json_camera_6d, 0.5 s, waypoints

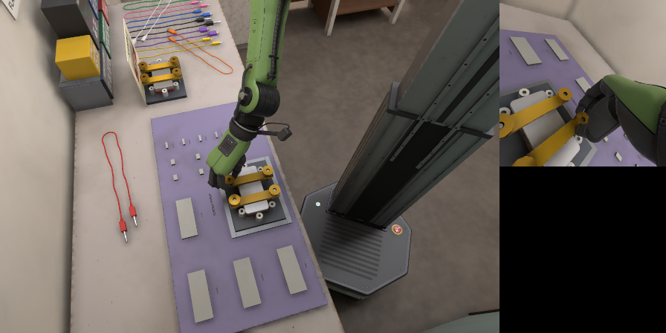R -49 32 745, 0 51 86, -74 58 -34, 17, tips 12 31 124, 24 62 125, 7 65 125, -10 42 57. Base. Camera 728, 1 -51 -86
{"arm": {"position": [-0.049, 0.032, 0.745], "rotation": [0.672, 0.639, -0.374, -0.740, 0.579, -0.342], "gripper": 0.017, "thumb": [0.012, 0.031, 0.124], "index": [0.024, 0.062, 0.125], "middle": [0.007, 0.065, 0.125], "ring": [-0.010, 0.042, 0.057]}, "base": [0.000, 0.000, 0.000]}

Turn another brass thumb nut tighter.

{"arm": {"position": [-0.051, 0.032, 0.745], "rotation": [-0.045, 0.860, -0.508, -0.999, -0.029, 0.038], "gripper": 0.000, "thumb": [0.023, 0.072, 0.102], "index": [0.020, 0.044, 0.117], "middle": [0.005, 0.043, 0.113], "ring": [-0.010, 0.043, 0.056]}, "base": [0.000, 0.000, 0.000]}
